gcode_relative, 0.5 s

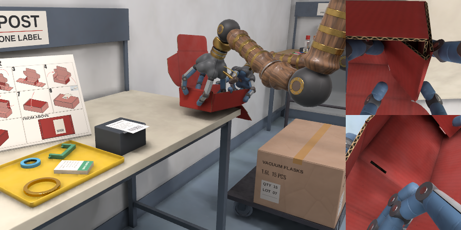R 643 -172 903, 12 84 -53, 99 -14 0, 159, tips 0 -93 180, -25 0 111, 0 86 179, 17 0 147. L 661 52 947, 44 -4 -90, -56 77 -31, 85, tips 0 53 179, 53 0 179, 0 -52 179, -52 0 179. Base. Camera -36 1197 1264, 56 -78 -29, -81 -59 0

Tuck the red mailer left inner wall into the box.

T1 G91 G1 X0.8 Y-8.3 Z-6.6 A-2.0 B0.5 C-0.1 S143.5
T2 G91 G1 X0.7 Y-6.7 Z-15.3 A-2.0 B0.1 C0.1 S84.9
T2 M100 (index) 1.0 -0.2 0.7
T2 M100 (ring) -0.3 -1.0 0.2
